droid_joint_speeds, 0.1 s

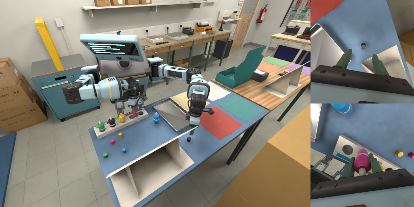R joints 137 13 -92 114 106 -86 40, 367 10 104, -1 0 -100, 86 -51 0, 39. L joints 132 38 -96 69 -82 94 -88, 629 298 108, 0 0 -100, 87 -49 0, 60. Torso joints 347. Base. Camera 1089 -61 740, -75 22 -63, 29 96 -1

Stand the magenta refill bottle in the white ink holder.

[-0.03, 0.16, -0.02, 0.29, -0.06, 0.04, 0.13, 0.70, 0.00, 0.00, 0.00, -0.01, 0.00, 0.00, -0.01, 0.45, 0.000, 0.000, 0.000, 0.00]
